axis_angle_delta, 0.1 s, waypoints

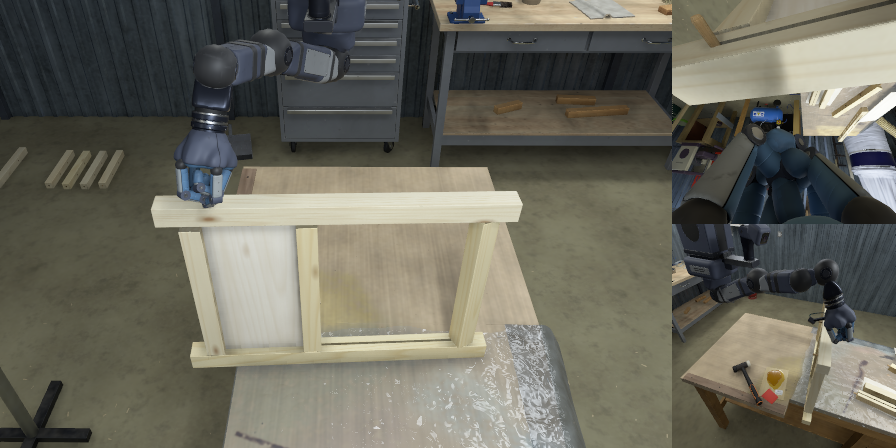R 662 -162 477, 49 -11 -86, 69 66 30, 0, tips 0 4 71, -12 3 66, 11 -19 105, 16 -2 90. Base. Camera 1403 132 1100, -76 -6 -64, -8 100 -1

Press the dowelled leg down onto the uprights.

position: -2.3 -6.9 -0.7; rotation: -0.28 -0.11 0.95 1.0; thumb: 0.0 -1.3 6.3; index: 1.5 0.2 -3.7; middle: -0.3 2.2 -8.3; ring: -3.0 0.6 -7.3
base: 0.0 0.0 0.0
